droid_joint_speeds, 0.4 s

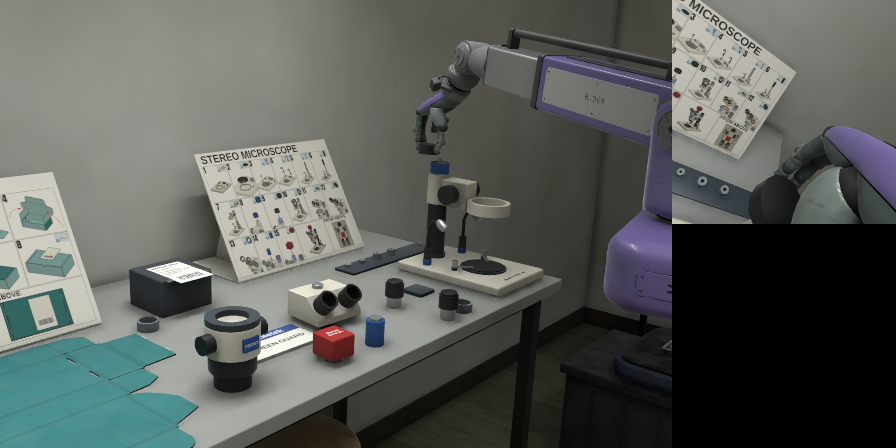R joints 35 96 148 5 -59 -10, 672 -392 290, 0 -2 -100, 90 -44 1, 39, tips 16 19 122, 24 75 123, 6 72 124, -8 29 64, -17 31 57. Torso joints 700. Base. Camera -48 1162 530, 51 -82 -24, -85 -53 3

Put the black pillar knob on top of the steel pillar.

[0.13, -0.02, 0.024, 0.11, 0.00, -0.18, 0.73, 0.000, 0.000, 0.000, 0.000, 0.000, 0.000, 0.000, 0.000, 0.000, 0.000, 0.000, 0.000, 0.000, 0.000, 0.000, 0.000, 0.000, 0.000, 0.000]
